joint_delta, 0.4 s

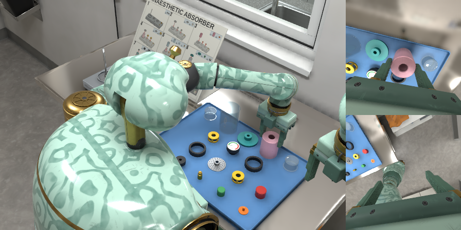R joints 142 61 -95 118 -109 141 -171, 331 -280 361, 0 0 -100, -5 -100 0, 110. L joints 92 8 -94 52 121 -102 84, 600 83 74, 0 0 -100, 15 -99 0, 57. Torso joints 353. Base. Camera -208 -497 993, 44 61 -66, 81 -58 0

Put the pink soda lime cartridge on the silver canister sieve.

R500500501501500500501500 L523512505520524472520487 B500500500
